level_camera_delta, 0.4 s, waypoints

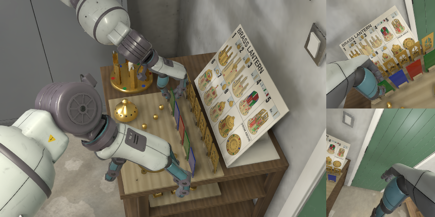R -22 681 405, 0 100 -1, 99 0 -13, 119, tips 21 -14 152, 30 130 154, 6 130 155. L 54 1002 944, 5 100 0, -97 5 -22, 10, tips 22 -41 153, 30 -72 155, 6 -72 155. Base. Camera 1109, 1 75 66, 100 -2 0

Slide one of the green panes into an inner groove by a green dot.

R501500500t500500500m500500500 L500499500501500501490t500493500i500508500m500508500 B500500500
